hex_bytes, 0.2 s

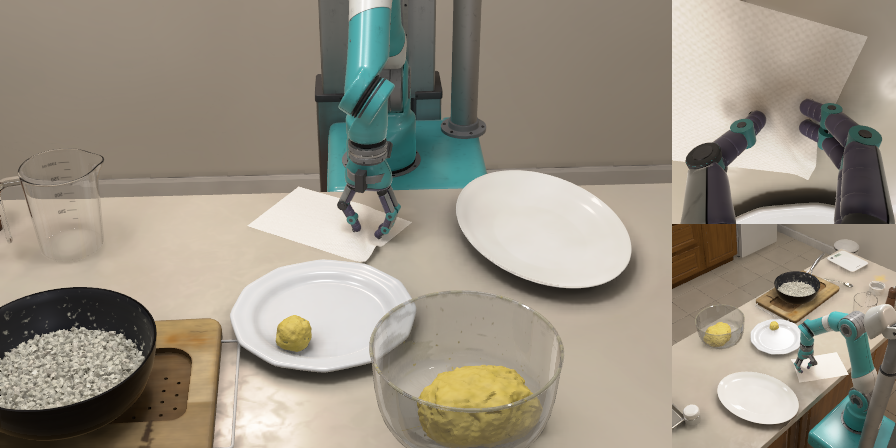R 23 901 1459, 0 100 -1, 94 0 -34, 26, tips 0 -22 123, 10 19 123, -10 18 123. Camera 916, -2 52 85, 100 3 0

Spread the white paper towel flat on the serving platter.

8FE9618038008026E2C3180080D7FB800800800800800800
